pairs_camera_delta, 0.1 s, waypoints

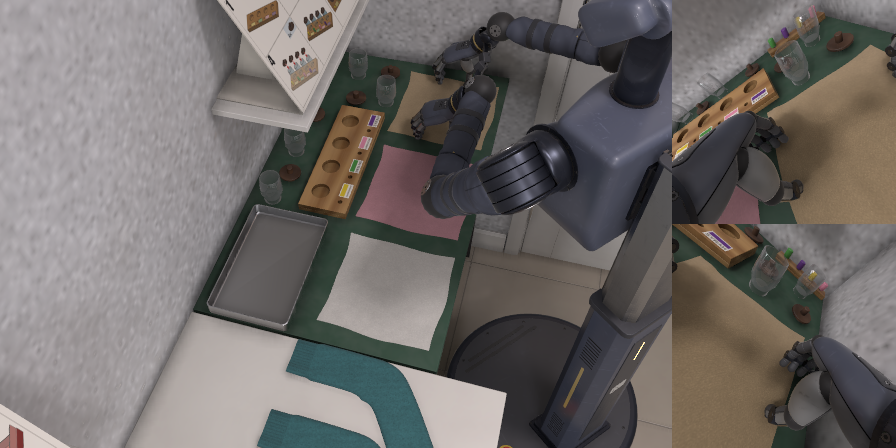R 327 -397 2010, 4 61 79, -95 -23 23, 56, tips 15 11 124, 21 82 125, 4 82 125, -12 83 122, -27 85 109. L 261 -245 1886, 9 53 85, 95 22 -24, 56, tips 15 -12 124, 21 -82 125, 4 -83 125, -12 -83 122, -27 -85 109. Base. Camera 1372, -5 -61 -79

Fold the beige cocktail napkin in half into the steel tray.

R: position x=+1 y=+4 z=+4 rotation rx=-0.2 ry=+0.4 rz=+0.2 grip=-1 thumb thumb_x=+0 thumb_y=+1 thumb_z=+0 index index_x=+0 index_y=+0 index_z=+0 middle middle_x=+0 middle_y=+1 middle_z=+0 ring ring_x=+0 ring_y=+0 ring_z=+0 little little_x=+0 little_y=+1 little_z=+0 | L: position x=+0 y=+1 z=+1 rotation rx=-0.5 ry=-0.1 rz=+0.5 thumb thumb_x=+0 thumb_y=+0 thumb_z=+0 index index_x=+0 index_y=+0 index_z=+0 middle middle_x=+0 middle_y=+0 middle_z=+0 ring ring_x=+0 ring_y=+0 ring_z=+0 little little_x=+0 little_y=-1 little_z=+0 | base forward=+0 left=+0 turn_left=+0.0
